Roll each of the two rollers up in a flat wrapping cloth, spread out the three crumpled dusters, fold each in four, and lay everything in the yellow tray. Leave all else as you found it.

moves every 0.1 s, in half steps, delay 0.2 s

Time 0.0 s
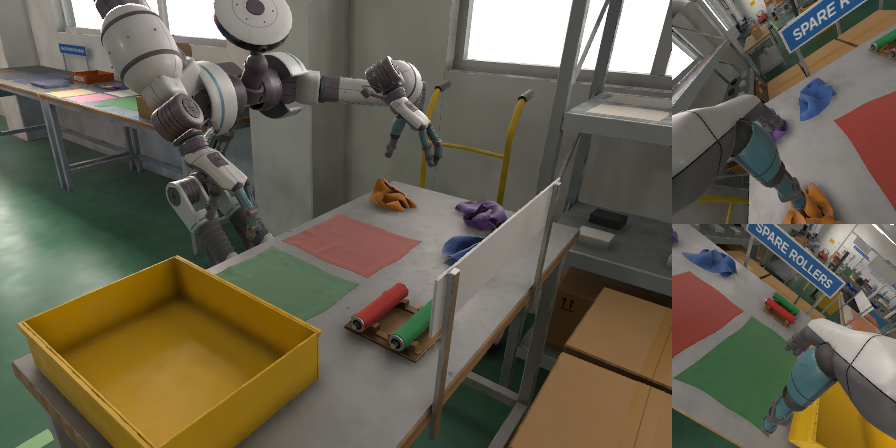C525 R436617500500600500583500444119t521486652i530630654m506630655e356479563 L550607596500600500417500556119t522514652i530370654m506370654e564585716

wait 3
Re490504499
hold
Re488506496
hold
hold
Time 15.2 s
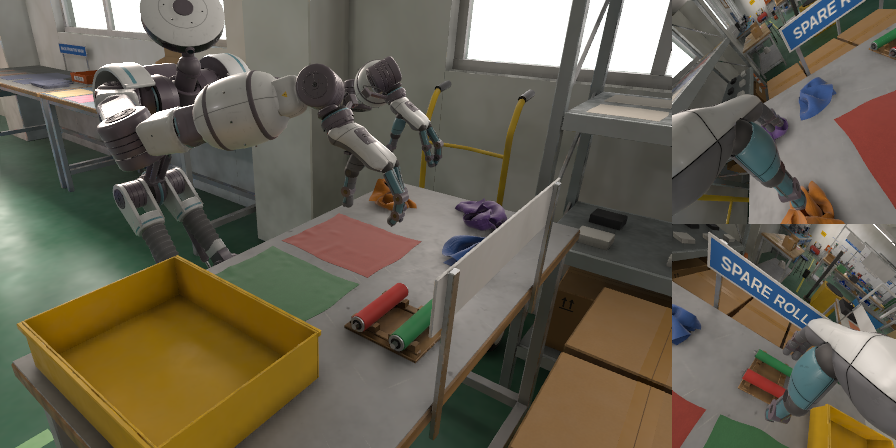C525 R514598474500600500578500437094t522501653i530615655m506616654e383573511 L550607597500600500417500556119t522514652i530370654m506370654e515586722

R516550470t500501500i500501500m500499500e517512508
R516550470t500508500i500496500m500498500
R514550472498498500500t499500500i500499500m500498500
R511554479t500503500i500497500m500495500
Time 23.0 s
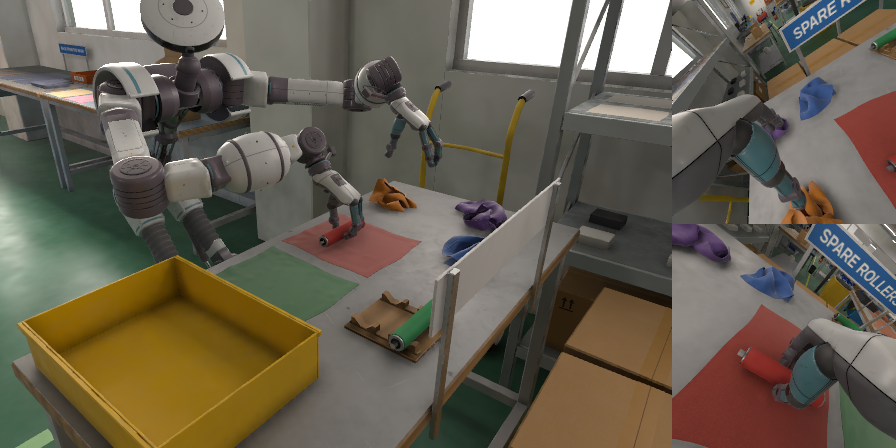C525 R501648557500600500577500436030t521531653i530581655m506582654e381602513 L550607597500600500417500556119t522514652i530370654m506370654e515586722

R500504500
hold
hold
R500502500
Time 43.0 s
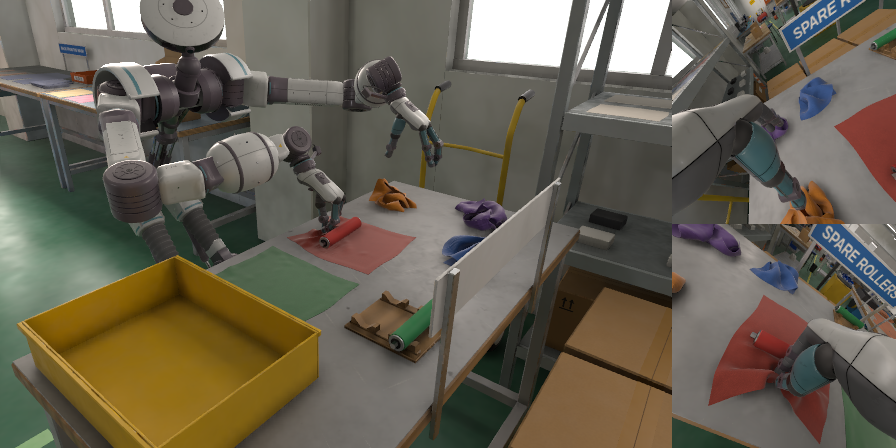C525 R490650566499600501577501436000t522548654i531564655m506557653e377604512 L550607597500600500417500556119t522514652i530370654m506370654e515586722

R502474498503500505500
R507476495505500507500
R511478491507500507500e512480500
R514478488507500509500
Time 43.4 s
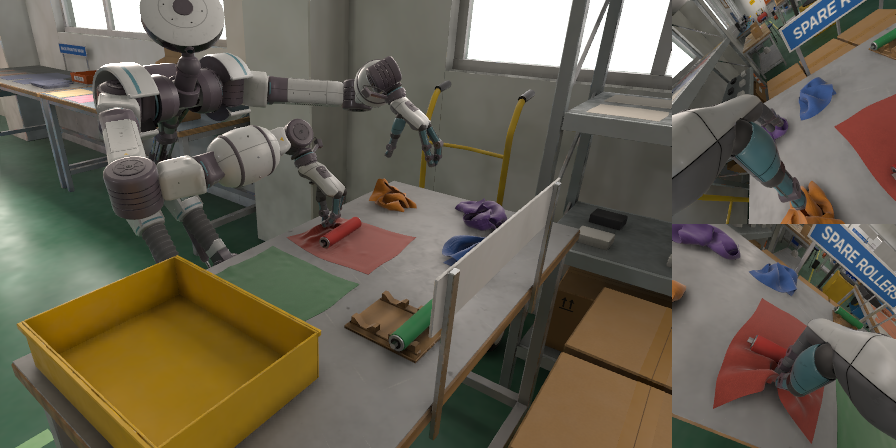C525 R490645566497600503577504436000t522548654i531564655m506557653e378602512 L550607597500600500417500556119t522514652i530370654m506370654e515586722

R516478488507500509500
R518482486509500509500
R518486484509500509500
R518490484509500509500
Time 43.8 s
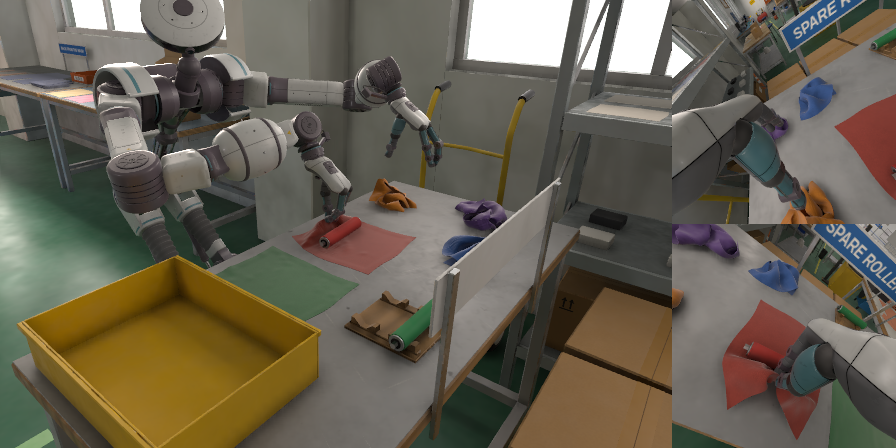C525 R493640564490599508576513436000t522548654i531564655m506557653e381598512 L550607597500600500417500556119t522514652i530370654m506370654e515586722

R520494485509500509500
R521498483507500509500
R521502481507500507500
R523502481507500507500
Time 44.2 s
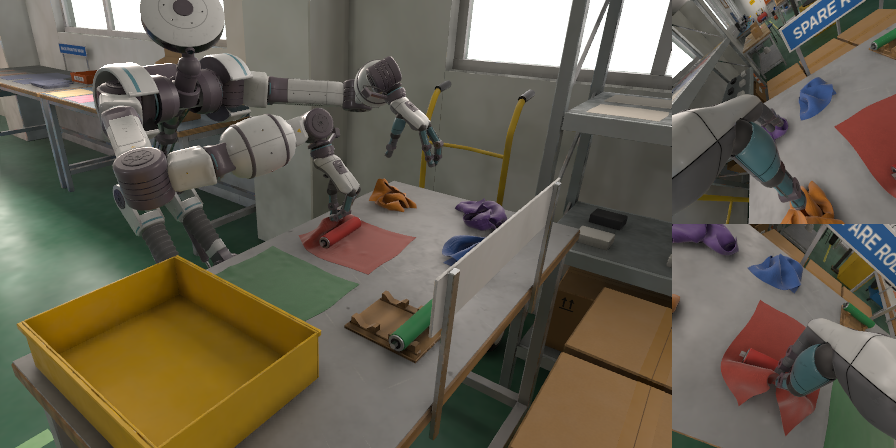C525 R497638561483597515575522438000t522548654i531564655m506558653e384596514 L550607597500600500417500556119t522514652i530370654m506370654e515586722

R521504483507502507500e519492509
R520502485507502507500
R516502486505500507500
R512502489503500505500
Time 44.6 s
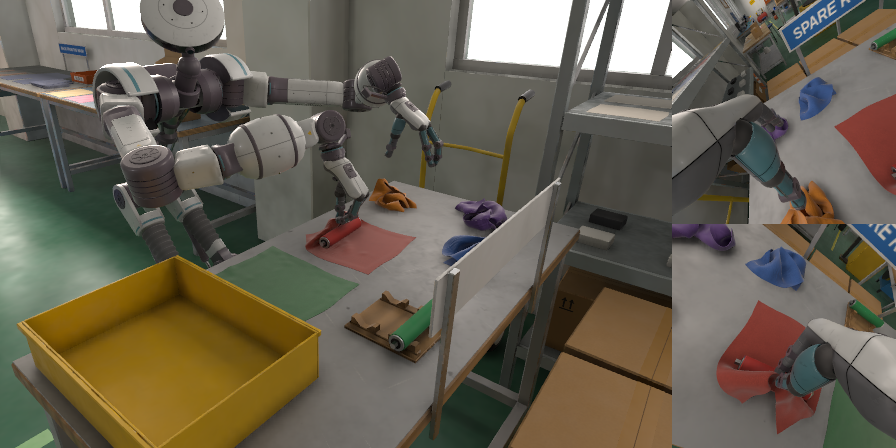C525 R501639557477595520573530438000t522548654i531564655m506558653e388596515 L550607597500600500417500556119t522514652i530370654m506370654e515586722

R507500493502500502500
hold
hold
R502500500
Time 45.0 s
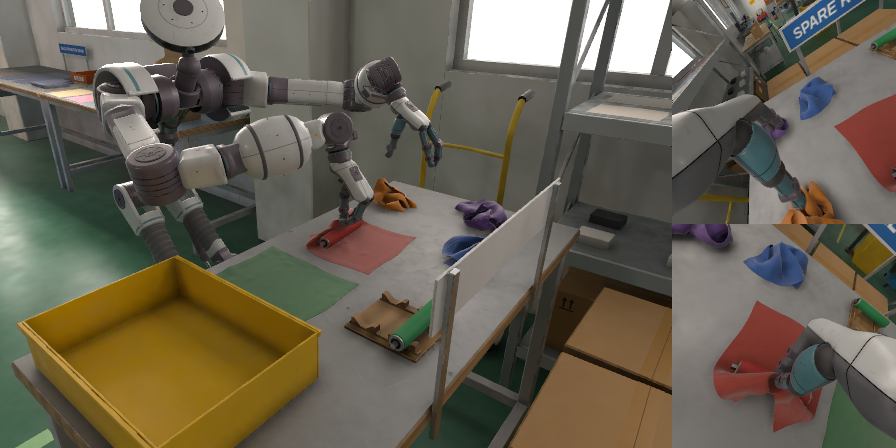C525 R503639556474594522572534439000t522548654i531564655m506558653e391595517 L550607597500600500417500556119t522514652i530370654m506370654e515586722

R502500500
hold
hold
hold
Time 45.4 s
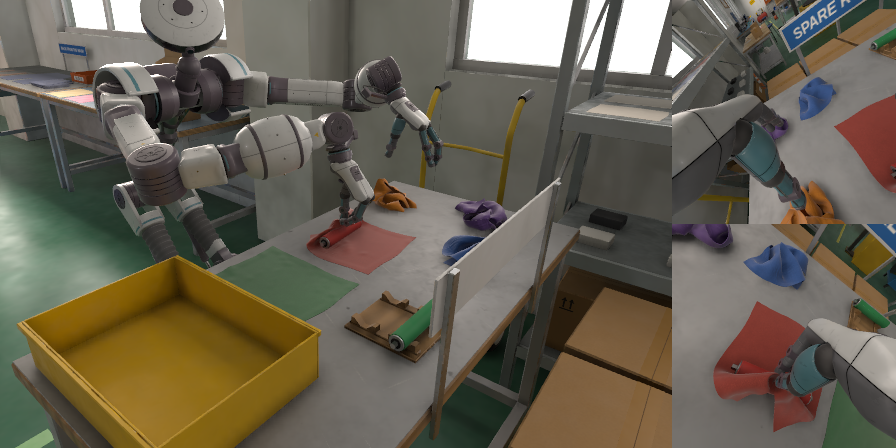C525 R503639556474594522572534439000t522548654i531564655m506558653e391595517 L550607597500600500417500556119t522514652i530370654m506370654e515586722

hold
hold
hold
hold
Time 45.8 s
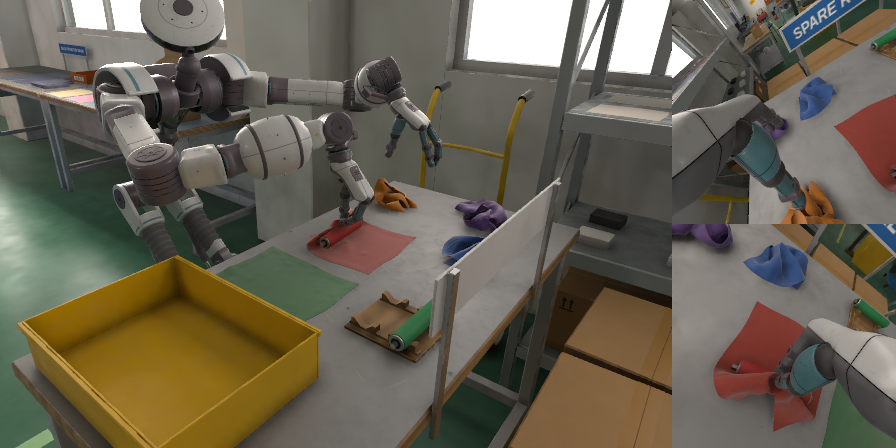C525 R503639556474594522572534439000t522548654i531564655m506558653e391595517 L550607597500600500417500556119t522514652i530370654m506370654e515586722

hold
hold
hold
hold
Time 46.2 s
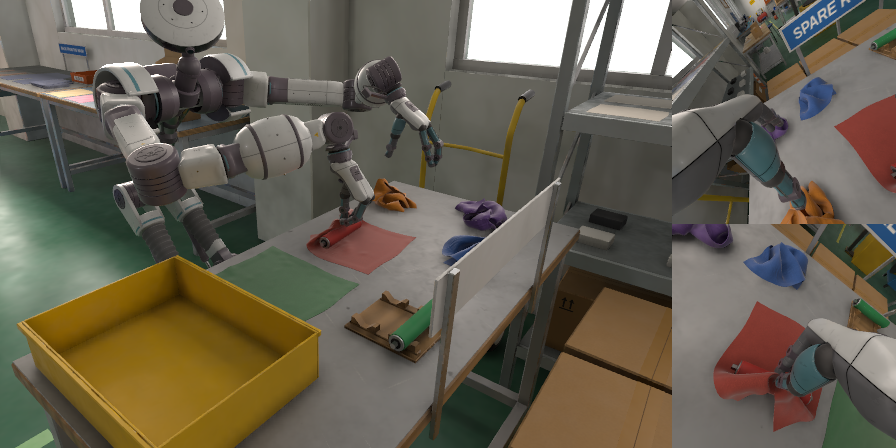C525 R503639556474594522572534439000t522548654i531564655m506558653e391595517 L550607597500600500417500556119t522514652i530370654m506370654e515586722

R503500496502500502500
R507502495503500505500
R511502491505500505500
R514504490505500505500
R516504486505500507500
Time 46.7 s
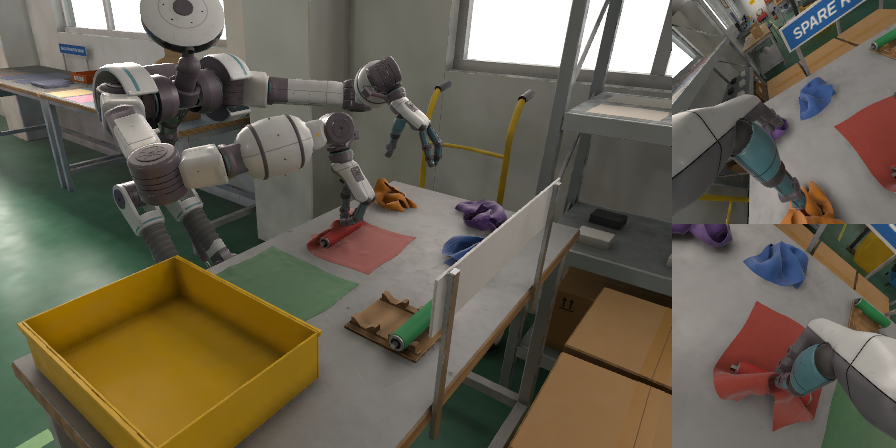C525 R504639555473594523571535440000t522548654i531564655m506558653e392595517 L550607597500600500417500556119t522514652i530370654m506370654e515586722

R516506486505500507500
R516506486505500507500
R516508486505500507500
R516510488505500505500
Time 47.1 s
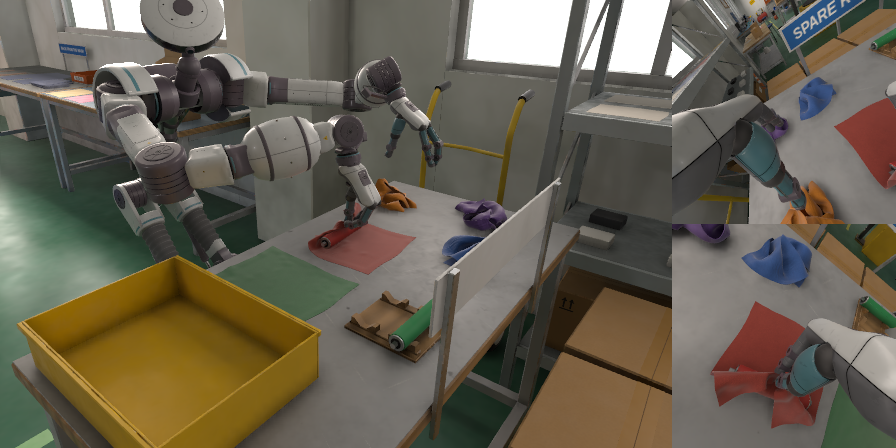C525 R507640553469591527570541441000t522548654i531564655m507557653e395595520 L550607597500600500417500556119t522514652i530370654m506370654e515586722

R514512490505500505500
R512512489505500505500
R511510491503500505500
R509508493501500504500
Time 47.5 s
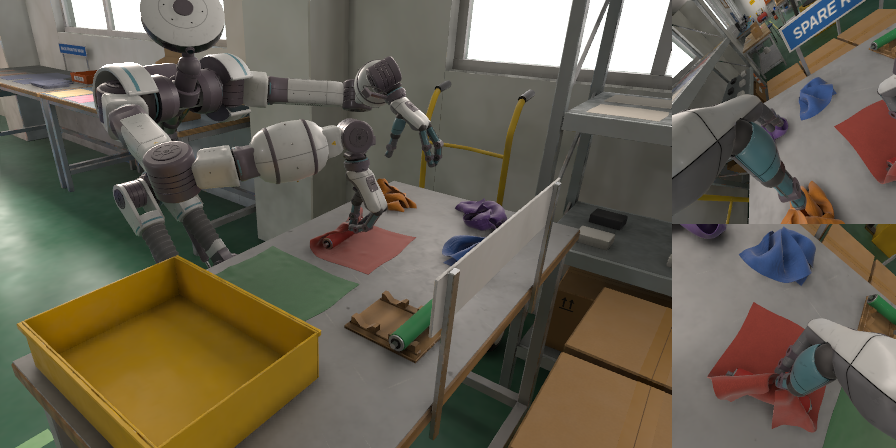C525 R510642550464588530568547443000t522548654i531564655m506557653e399595522 L550607597500600500417500556119t522514652i530370654m506370654e515586722

R505504497502500502500
hold
R500502498
hold
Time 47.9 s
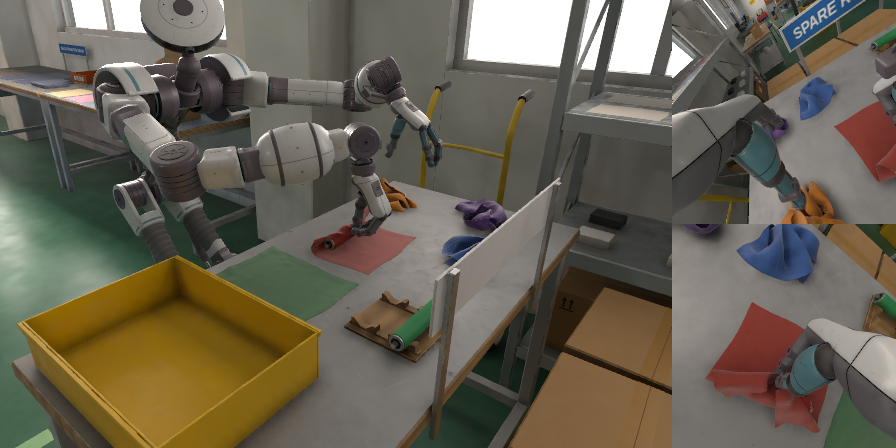C525 R511643549462587532566550444000t522548654i531564655m506557653e401596524 L550607597500600500417500556119t522514652i530370654m506370654e515586722

R500500500
hold
hold
hold
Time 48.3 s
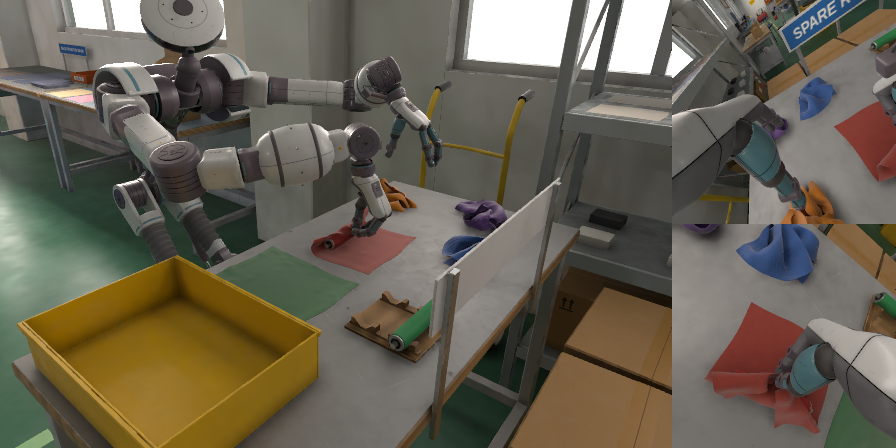C525 R511643549462587532566550444000t522548654i531564655m506557653e401596524 L550607597500600500417500556119t522514652i530370654m506370654e515586722

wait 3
R502502498
R505502495
R509502491
R514502490e509490505
R516502490
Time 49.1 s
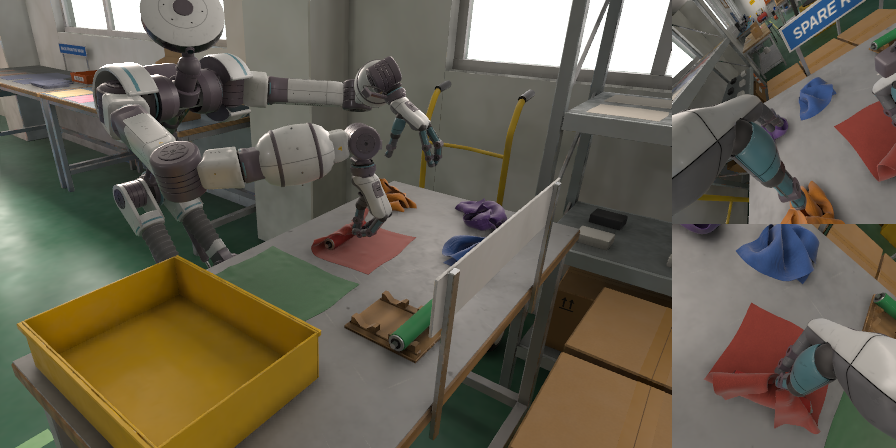C525 R512644549462587532566550444000t522548654i531564655m506557653e402596524 L550607597500600500417500556119t522514652i530370654m506370654e515586722

R516502490
R516504488
R514504486
R514504486
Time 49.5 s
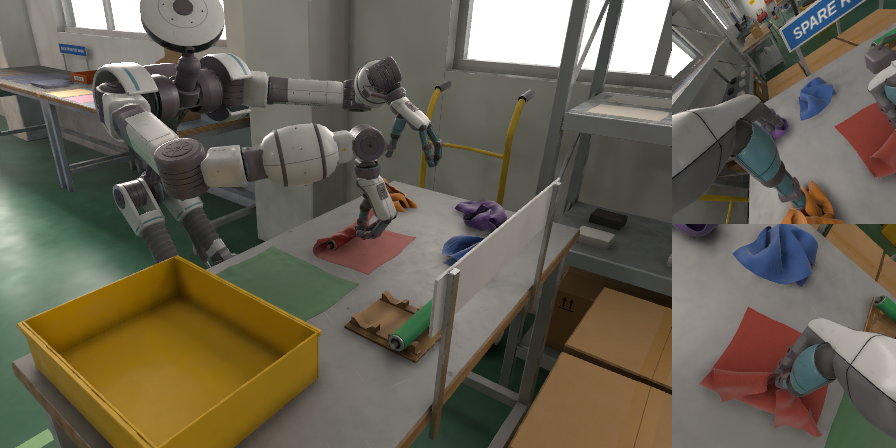C525 R515644546462586532566550444000t522548654i531564655m506557653e404594526 L550607597500600500417500556119t522514652i530370654m506370654e515586722

R514504488
R514506490
R511506491
R509504495
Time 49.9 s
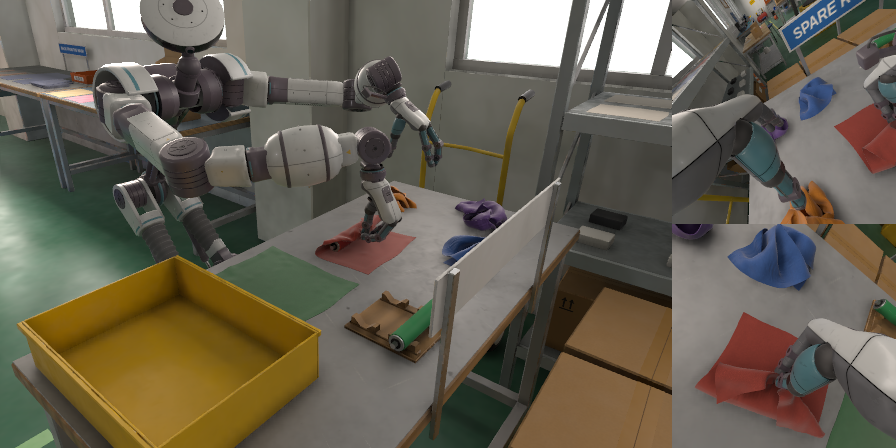C525 R518645544462587532566550444000t522548654i531564655m506557653e406594528 L550607597500600500417500556119t522514652i530370654m506370654e515586722

R505502497
hold
R500500498
hold
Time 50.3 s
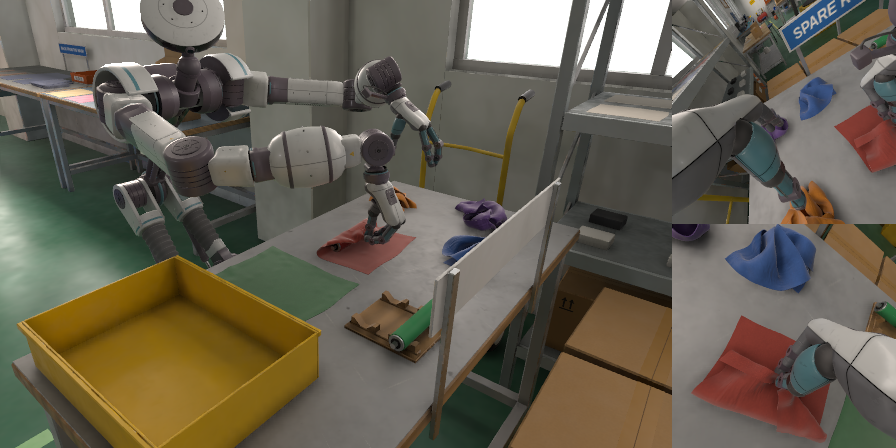C525 R520646543462587532566550444000t522548654i531564655m506557653e408594529 L550607597500600500417500556119t522514652i530370654m506370654e515586722

hold
hold
hold
hold
hold
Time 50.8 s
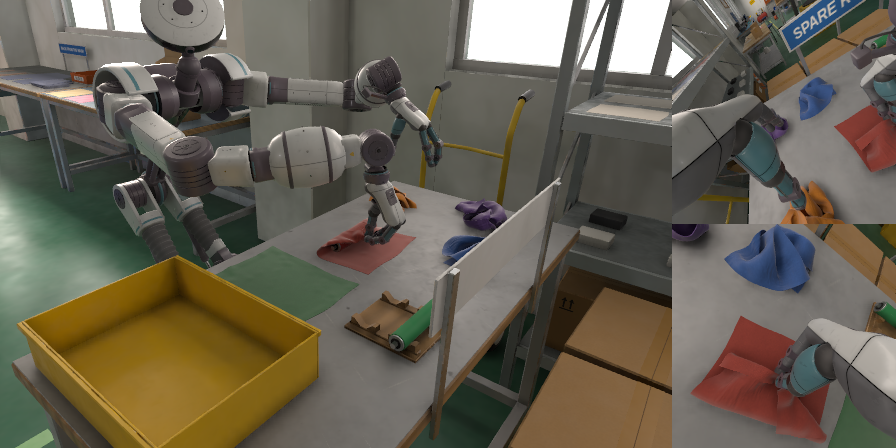C525 R520646542462587532566550444000t522548654i531564655m506557653e408594529 L550607597500600500417500556119t522514652i530370654m506370654e515586722

R502500498
R504500499498500498500t502524490i498483493m500499498
R505498497496500497500t501504497i499502499m499513501
R505498495497500495500t500484500i499519500m499524503
R507498493497500495500t500478500i499521500m500528502
R509498491495500495500t500479501i499519500m500518500
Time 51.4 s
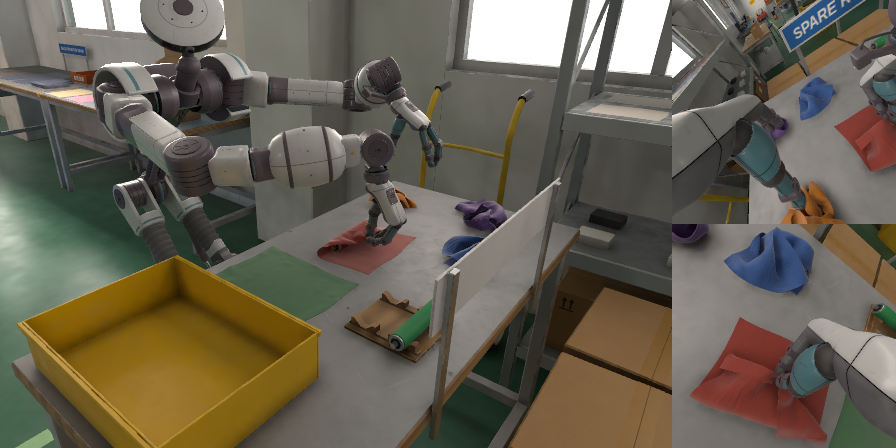C525 R521646542463588531567548444000t521549652i531567655m506565653e408594529 L550607597500600500417500556119t522514652i530370654m506370654e515586722

R509498493495500495500t500491500i500509499
R509498493497500495500t500498500
R507500495497500495500
R507498495497500495500
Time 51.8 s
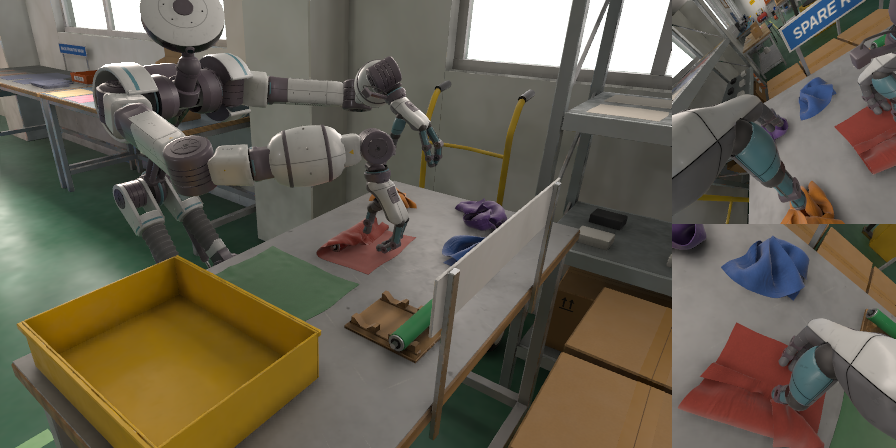C525 R523645540466590528569544442040t522527653i530588655m506588654e408594529 L550607597500600500417500556119t522514652i530370654m506370654e515586722

hold
R503498496498500498500
R502500498
hold
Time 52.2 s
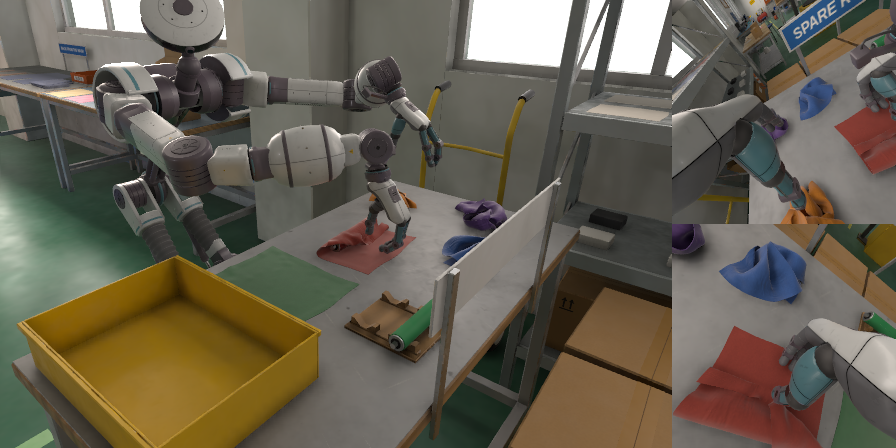C525 R524645539468591527570541442040t521527653i530588655m506588654e408594528 L550607597500600500417500556119t522514652i530370654m506370654e515586722

hold
hold
R500490500497500495500
R500476498491500491500
R500464500486500484500e475482476
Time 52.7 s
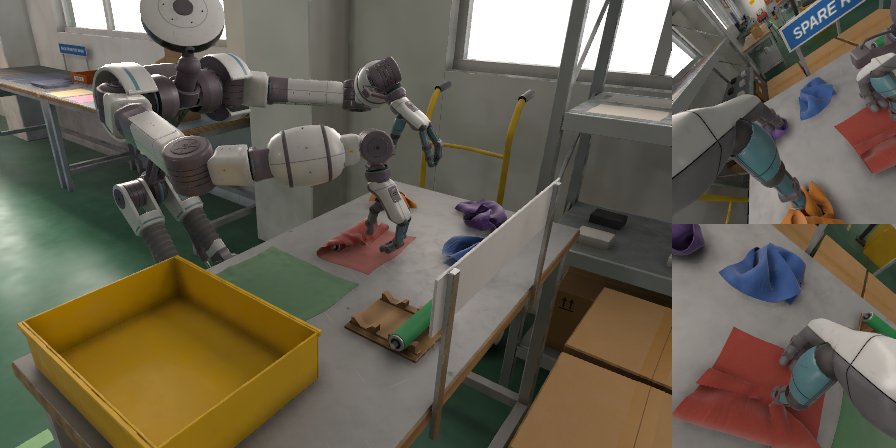C525 R524645539469591526570540441040t521527653i530588655m506588654e407594528 L550607597500600500417500556119t522514652i530370654m506370654e515586722

R495458505484500482500
R484458512481500479500
R473460522479500477500
R461466531479500475500
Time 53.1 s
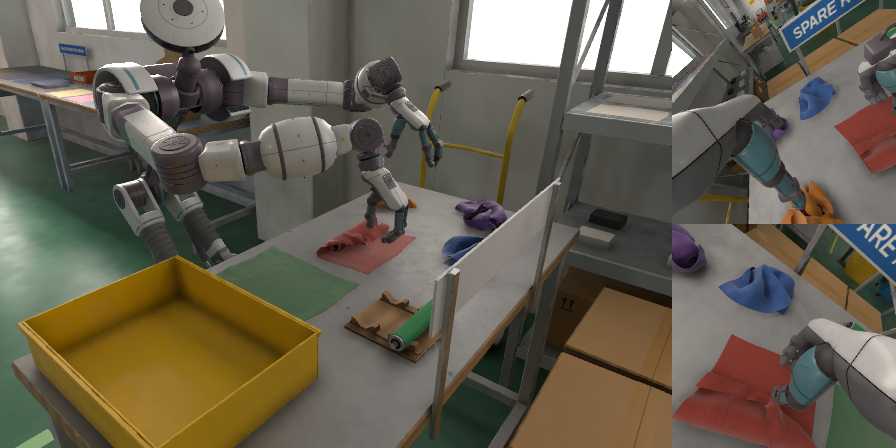C525 R524638539480597517574526438040t521527653i530589655m506588654e403591524 L550607597500600500417500556119t522514652i530370654m506370654e515586722

R457468536481500477500
R459472533483500479500e455494474
R468478528486500484500
R477484521489500488500
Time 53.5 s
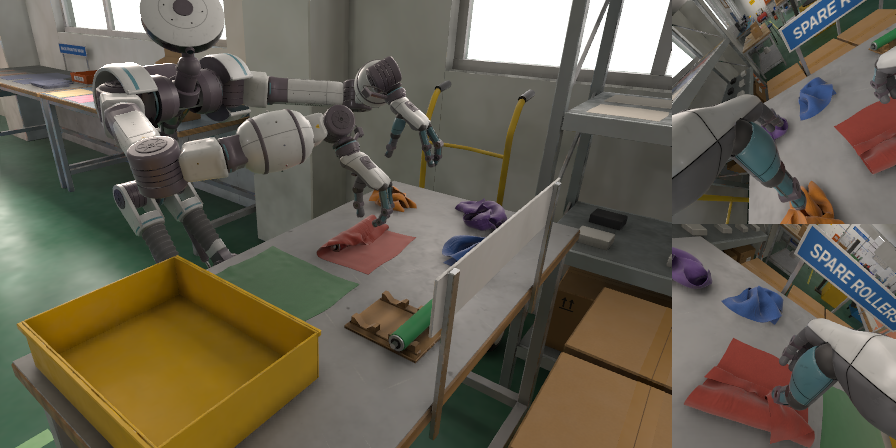C525 R518631544496600503576505436040t521527653i530589655m506588654e392590517 L550607597500600500417500556119t522514652i530370654m506370654e515586722

R484490514493500493500
hold
R498500502
R500500500500500500500
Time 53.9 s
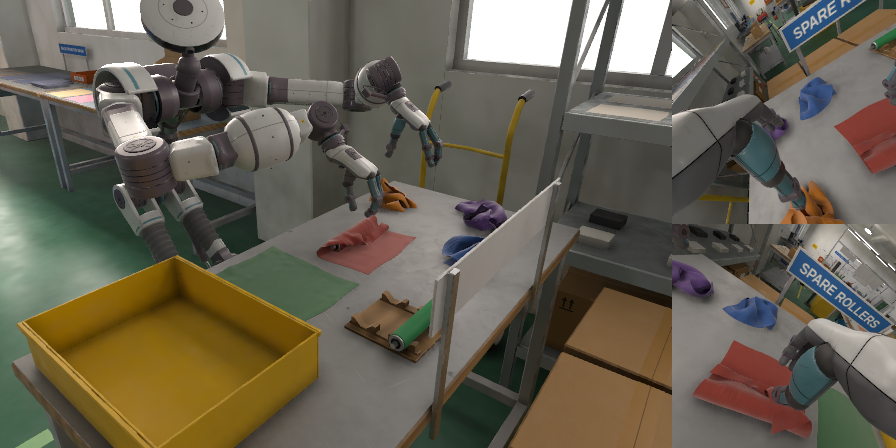C525 R513627548507600495576492436040t521527653i530589655m506588654e387590514 L550607597500600500417500556119t522514652i530370654m506370654e515586722

R500500500
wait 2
Rt519506501i500513501m500506502
Rt550531491i502541496m500528505
Rt562556472i505565483m500569494
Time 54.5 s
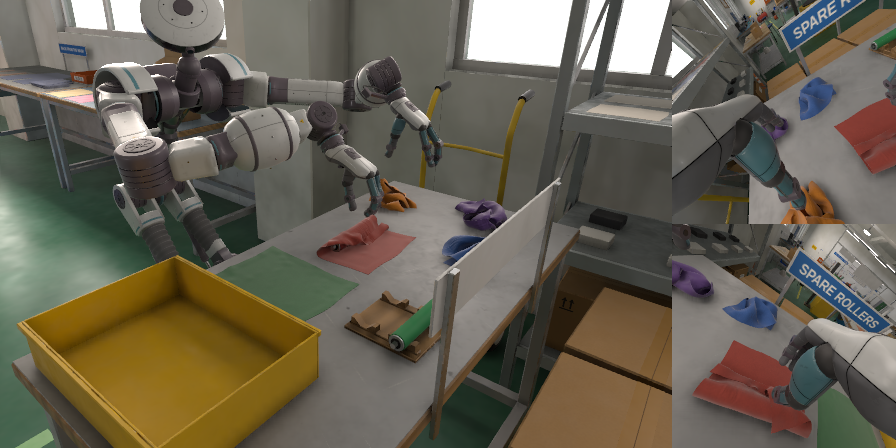C525 R512627548507600494576491436040t521527653i530589655m506588654e386590513 L550607597500600500417500556119t522514652i530370654m506370654e515586722

Rt542573453i507568468m500585474
Rt500573446i505541474m501564469
Rt486546464i503520483m501530478
Rt483520486i501508491m501510490
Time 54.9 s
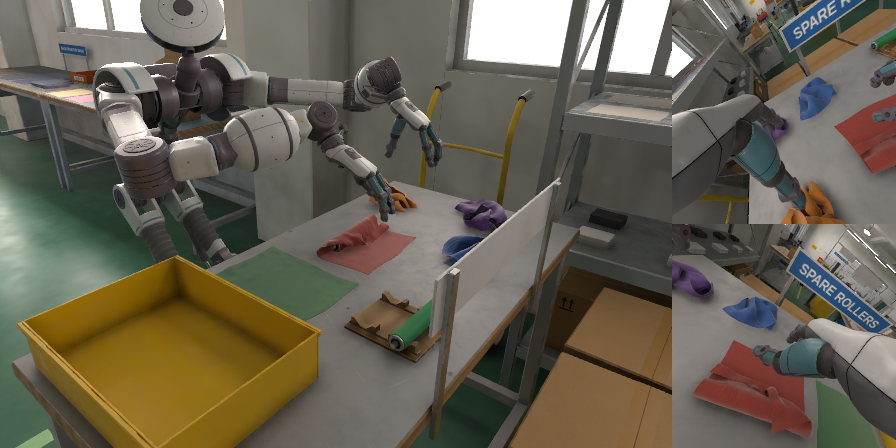C525 R512627548507600494576491436055t590581627i535656639m505658650e386590513 L550607597500600500417500556119t522514652i530370654m506370654e515586722

Rt491505499
R498502502i500500499
R489508509497498495500t499501500i500499500m500501499
R477516517493496491500i500499500
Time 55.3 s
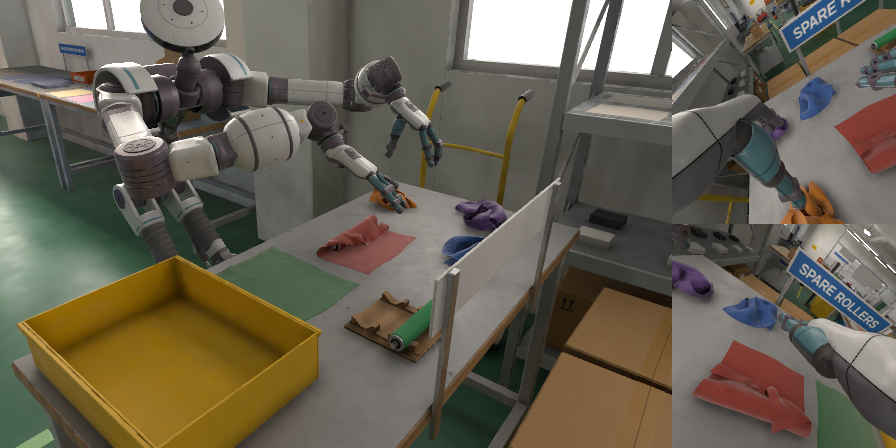C525 R512627548507600494576491436034t575627592i537675623m507689627e386590513 L550607597500600500417500556119t522514652i530370654m506370654e515586722

R464526529488496486500t501500500i500504494
R454532540486496482500e461524487
R445540545483494479500e456528486
R443540547481492479500e457536490
